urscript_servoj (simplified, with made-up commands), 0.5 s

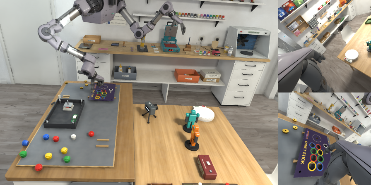R joints -51 47 120 73 -47 -81, 126 -330 999, 1 -2 -100, 16 99 -1, 63, tips 15 -6 125, 25 99 126, 5 43 74, -11 40 66, -27 38 60. L joints 40 -3 105 -3 -108 -1, 589 256 1362, 0 0 -100, -100 0 0, 96, tips 15 12 123, 26 -105 124, 5 -106 125, -16 -106 122, -40 -102 103. Torso joints 747. Base. Camera 770 -1525 1723, -22 85 -48, 95 29 7
right: servoj([-0.8979, 0.8272, 2.0902, 1.2658, -0.8261, -1.4194])
right: rq_move(89)
right: set_thumb([0.015, -0.006, 0.125])
right: set_index([0.025, 0.099, 0.126])
right: set_middle([0.005, 0.043, 0.074])
right: set_ring([-0.011, 0.040, 0.066])
right: set_little([-0.027, 0.038, 0.060])
left: servoj([0.6896, -0.0488, 1.8365, -0.0486, -1.8784, -0.0112])
left: rq_move(0)
left: set_thumb([0.015, 0.012, 0.123])
left: set_index([0.026, -0.105, 0.124])
left: set_middle([0.005, -0.106, 0.125])
left: set_ring([-0.016, -0.106, 0.122])
left: set_little([-0.040, -0.102, 0.103])
set_torso([0.747])
set_base([0.000, 0.000, 0.0000])

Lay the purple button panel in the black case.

right: servoj([-0.8460, 0.7506, 2.0798, 1.2212, -0.9301, -1.4630])
right: set_index([0.025, 0.098, 0.126])
right: set_middle([0.005, 0.044, 0.074])
left: servoj([0.6911, -0.0511, 1.8342, -0.0533, -1.8791, -0.0140])
set_base([0.000, 0.000, 0.0027])
